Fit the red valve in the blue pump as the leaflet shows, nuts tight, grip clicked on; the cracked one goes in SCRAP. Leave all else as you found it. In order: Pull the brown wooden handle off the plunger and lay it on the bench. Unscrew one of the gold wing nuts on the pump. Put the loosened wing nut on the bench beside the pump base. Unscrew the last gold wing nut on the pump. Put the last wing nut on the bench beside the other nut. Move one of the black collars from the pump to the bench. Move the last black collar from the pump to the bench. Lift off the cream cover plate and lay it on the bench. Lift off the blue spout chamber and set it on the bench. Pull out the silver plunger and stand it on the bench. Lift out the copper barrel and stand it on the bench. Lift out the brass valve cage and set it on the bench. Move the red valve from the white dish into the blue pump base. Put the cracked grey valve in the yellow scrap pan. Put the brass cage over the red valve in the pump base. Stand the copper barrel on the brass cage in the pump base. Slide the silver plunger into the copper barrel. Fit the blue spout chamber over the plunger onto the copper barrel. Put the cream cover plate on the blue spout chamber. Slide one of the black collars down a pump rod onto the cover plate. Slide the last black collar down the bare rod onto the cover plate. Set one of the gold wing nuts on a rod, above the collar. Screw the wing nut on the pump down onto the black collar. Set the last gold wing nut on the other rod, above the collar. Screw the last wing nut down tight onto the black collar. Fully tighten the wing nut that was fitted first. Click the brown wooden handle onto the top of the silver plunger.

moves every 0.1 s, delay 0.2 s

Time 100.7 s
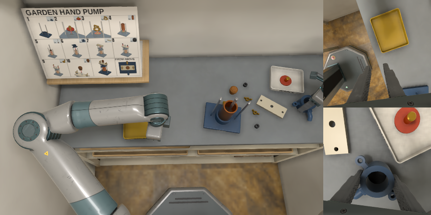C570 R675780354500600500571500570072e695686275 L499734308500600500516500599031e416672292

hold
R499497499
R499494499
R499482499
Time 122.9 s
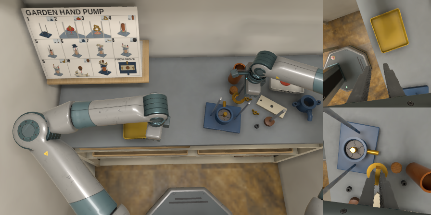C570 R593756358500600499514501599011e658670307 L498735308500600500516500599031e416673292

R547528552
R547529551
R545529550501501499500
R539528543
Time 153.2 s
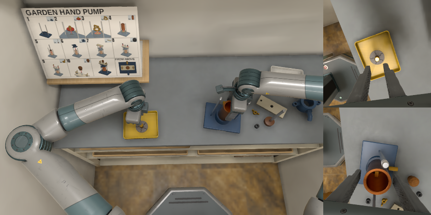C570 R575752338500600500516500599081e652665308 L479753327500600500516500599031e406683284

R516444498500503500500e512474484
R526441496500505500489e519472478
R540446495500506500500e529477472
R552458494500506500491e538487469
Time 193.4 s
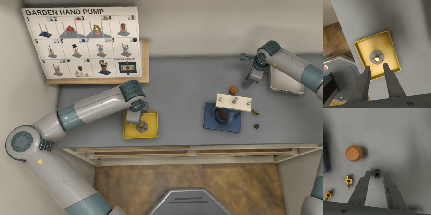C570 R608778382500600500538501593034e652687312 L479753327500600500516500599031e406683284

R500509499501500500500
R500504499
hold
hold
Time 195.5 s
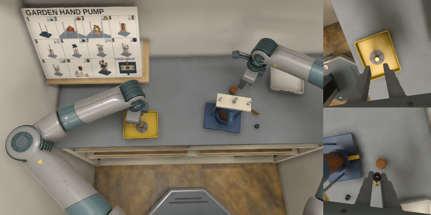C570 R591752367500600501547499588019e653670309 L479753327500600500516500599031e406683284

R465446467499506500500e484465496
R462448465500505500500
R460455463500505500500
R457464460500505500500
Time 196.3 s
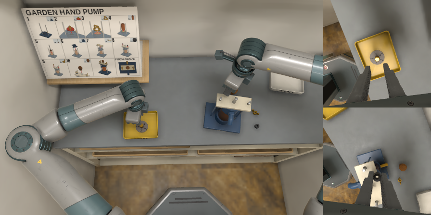C570 R566724345501600501558499582019e643649307 L479753327500600500516500599031e406683284

hold
hold
hold
hold
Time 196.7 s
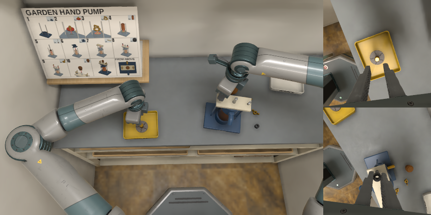C570 R561722340500600500559500581019e639647307 L479753327500600500516500599031e406683284

R500500499
R500503499
R500505499
R501506499
R501506499
R501506499
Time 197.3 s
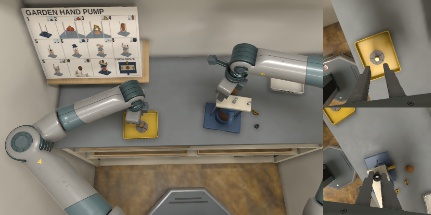C570 R561723340500600500559500581019e639647307 L479753327500600500516500599031e406683284

R501506499
R501506499
R501506499
R501507499
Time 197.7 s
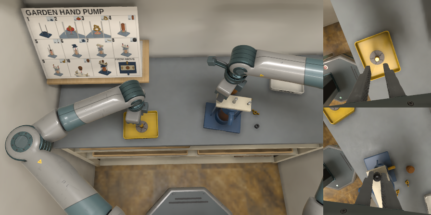C570 R561726340500600500559500581019e639649308 L479753327500600500516500599031e406683284

R501507499
R501507499
R501506499e497501501
R501506499e497501501
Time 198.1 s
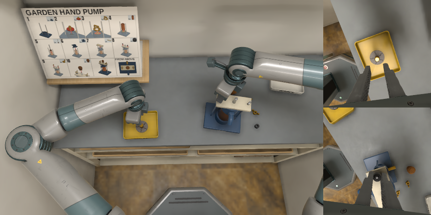C570 R561728340500600500559500581019e640650308 L479753327500600500516500599031e406683284

R500506499e497502502
R500506499
R500505499
hold
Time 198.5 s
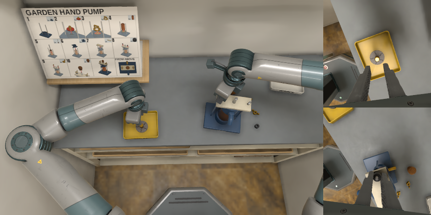C570 R561730340500600500559500581019e639650308 L479753327500600500516500599031e406683284

hold
R501500499500500500516
R501499499
R501497499
R501493498
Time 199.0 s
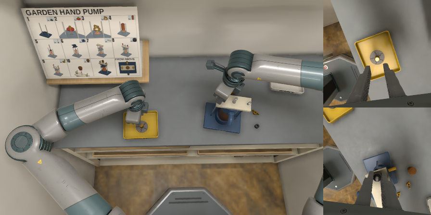C570 R561731340500600500559500581027e639650309 L479753327500600500516500599031e406683284

R501483498
R504473498500501500500
R518468495500504500500
R535470491500507500500
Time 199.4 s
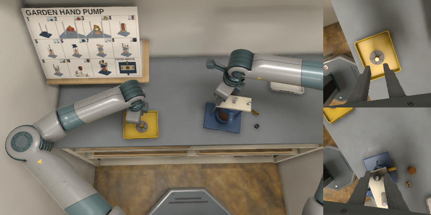C570 R561730340500600500559500581035e639650308 L479753327500600500516500599031e406683284

R552480486500510500500
R563490484500511500500e553498471
R569501482500512500500
R569509483500513500500
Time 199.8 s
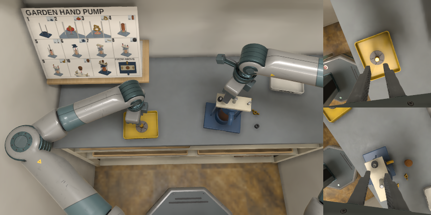C570 R569720339500600500564500577035e647646303 L479753327501600500516500599031e406683284

R565520483500513499500
R558532485499513499500
R546546487499513499500e537526483
R535557490499513500500e527529491
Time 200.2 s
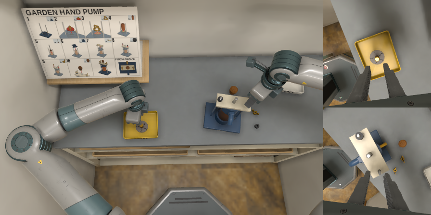C570 R591722334499600501574500567035e666648293 L480753327500600500516500599031e406683284

R527564492500513500500e519531497
R522567493500513500500e515533500
R521569493500513500500e512536502
R520569493500513500500e511535502
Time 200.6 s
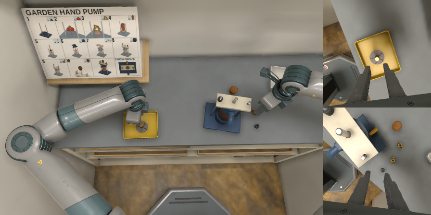C570 R604739331500600500583500556035e676657288 L480753327500600500516500599031e406683284

R520567494501513500500
R518564494501512500500
R516554495501510500500
R512542496500508500500
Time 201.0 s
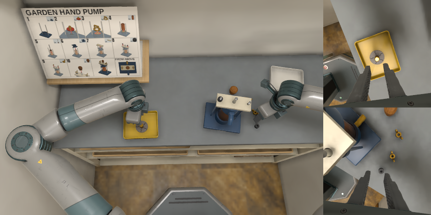C570 R610761329500600499590500544035e680668288 L480753327500600500516500599031e406683284

R508525497
R503512498
hold
hold
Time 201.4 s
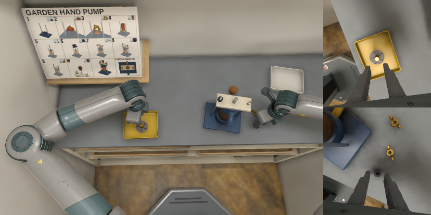C570 R614776328500600499594500535035e683676288 L480753327500600500516500599031e406683284

hold
R500508499
R501515499
R501518499e497508505
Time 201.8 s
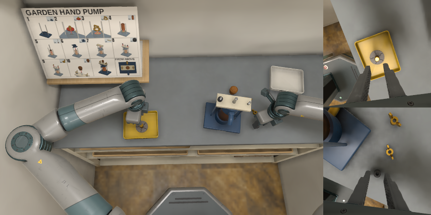C570 R615777328500600499594500534035e683677288 L480753327500600500516500599031e406683284

R500515499e495506506
R500509499501500500500
hold
hold
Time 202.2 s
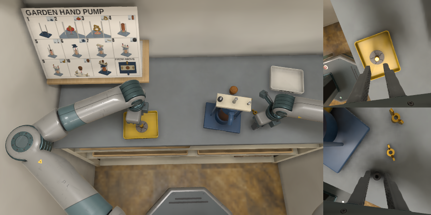C570 R615782328500600499594500534035e682679289 L480753327500600500516500599031e406683284

hold
hold
R500499499500500500474
hold
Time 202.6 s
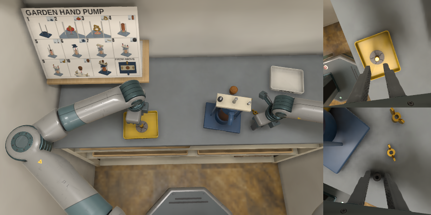C570 R615783327500600500594500534035e682679290 L480753327500600500516500599031e406683284

hold
hold
R499492500
R498479500
R495462501500498500500
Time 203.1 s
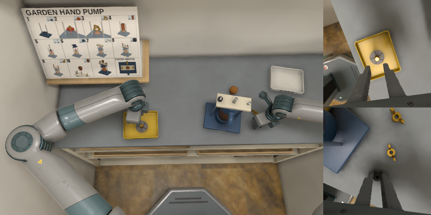C570 R615783327500600500594500534019e682679290 L480753327500600500516500599031e406683284

R490446502500495500500
R485436503500493500500e491466500
R482430504500492499500
R480427505500491499500
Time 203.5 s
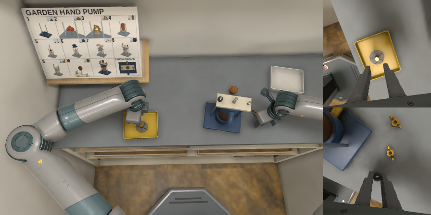C570 R614774328500600500593500536019e682675288 L480753327500600500516500599031e406683284

R478427505499491500500
R478427506499491500500
R478427506499491500500e480464503
R474430507500490500500e476464505
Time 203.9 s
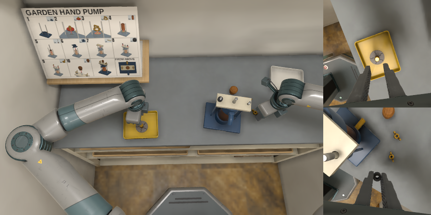C570 R608752330500600501590499544019e679663288 L479753327500600500516500599031e406683284

R468436508500490500500e470466510
R464450509500491500500e467473515
R463469510500493500500e466482519
R470486508500495500500
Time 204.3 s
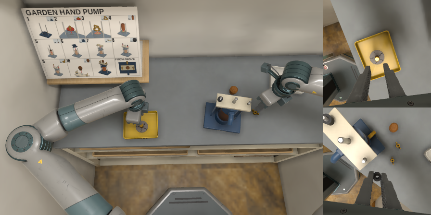C570 R600730332500600500585500553019e673652289 L480753327500600500516500599031e406683284

R481495505
R491499502
hold
hold
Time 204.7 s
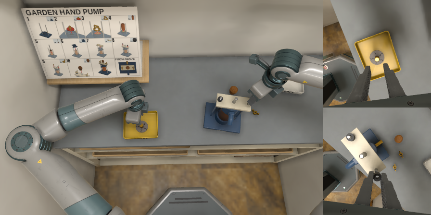C570 R590722335501600500581500559019e664647294 L479753327500600500516500599031e406683284

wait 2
R501500499
R501502499
R501504498
R501506498
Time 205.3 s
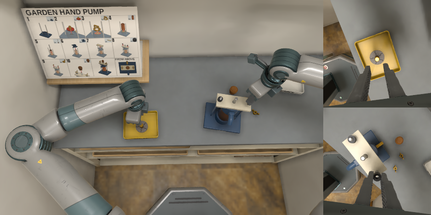C570 R589722336500600500581500559019e663647294 L479753327500600500516500599031e406683284

R501507499
R500507499
R500507499
R500506499
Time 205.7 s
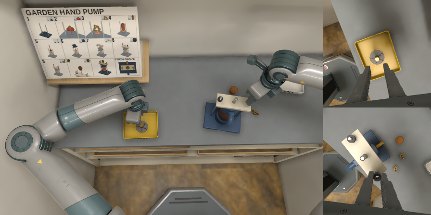C570 R589724336500600500581500559019e663648295 L479753327500600500516500599031e406683284

R500506499
R501506499
R501507499
R501507499
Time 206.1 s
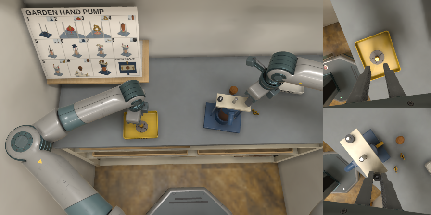C570 R589726336500600500581500559019e663649295 L479753327500600500516500599031e406683284

R500506499
R500506499
R500506499
R500507499
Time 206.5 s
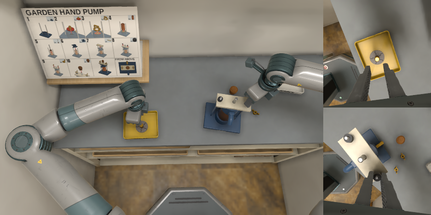C570 R589729336500600500581500559019e664651296 L479753327500600500516500599031e406683284

hold
R500503499
hold
hold
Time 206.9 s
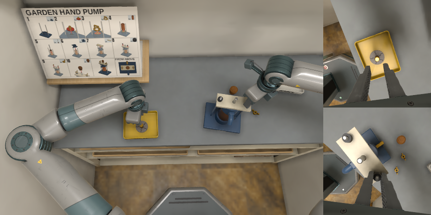C570 R589731336500600500581500559019e664652296 L479753327500600500516500599031e406683284

R500500499500500500515
R500499499
R500497499
R501493498
R501483498
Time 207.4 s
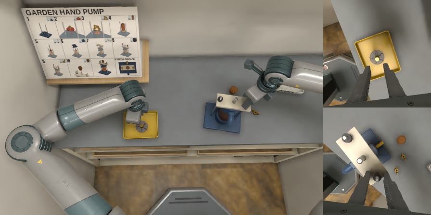C570 R589731336500600500581500559034e663652296 L479753327500600500516500599031e406683284

R503474501500499500500
R510471512500496500500e500491495
R519478525500491500500e501498498
R527497536500487500500e503509502
